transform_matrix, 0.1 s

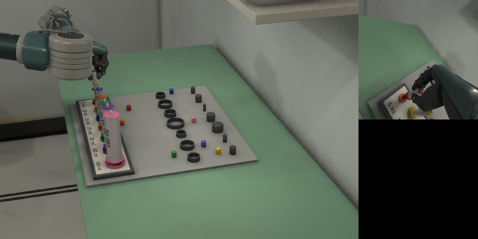R 393 136 112, 4 0 -100, 80 60 4, 5, tips 16 34 124, 24 53 125, 6 56 125, -10 43 56, -22 42 51. Camera 590 -1510 805, 3 89 -46, 100 -4 -2
matrix: -0.600 0.799 0.042 0.393 0.800 0.600 0.003 0.136 -0.023 0.036 -0.999 0.112; gripper: 0.005; thumb: 0.016 0.034 0.124; index: 0.024 0.053 0.125; middle: 0.006 0.056 0.125; ring: -0.010 0.043 0.056; little: -0.022 0.042 0.051

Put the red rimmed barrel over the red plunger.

matrix: -0.599 0.800 0.038 0.393 0.800 0.600 -0.001 0.135 -0.023 0.030 -0.999 0.105; gripper: 0.000; thumb: 0.016 0.046 0.120; index: 0.023 0.049 0.124; middle: 0.006 0.050 0.122; ring: -0.011 0.043 0.056
